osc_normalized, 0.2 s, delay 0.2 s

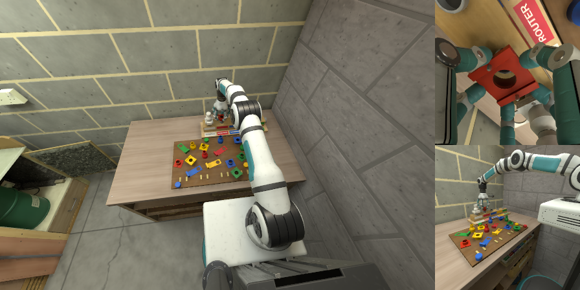R 790 56 139, -1 0 -100, -2 100 0, 59, tips 0 -39 147, 32 -11 146, 21 29 146, -22 30 146, -33 -10 147. Base. Head -7 54. Camera 17 179 876, 58 -7 -81, -12 -99 0

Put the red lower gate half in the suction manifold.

[0.002, 0.000, -0.022, 0.000, 0.000, 0.000, 0.45, 0.000, 0.000, 0.000, 0.000, 0.000, 0.000, 0.000, 0.000, 0.000, 0.000, 0.000, 0.000, 0.000, 0.000, 0.000, 0.000, 0.000, 0.000, 0.000, 0.000]
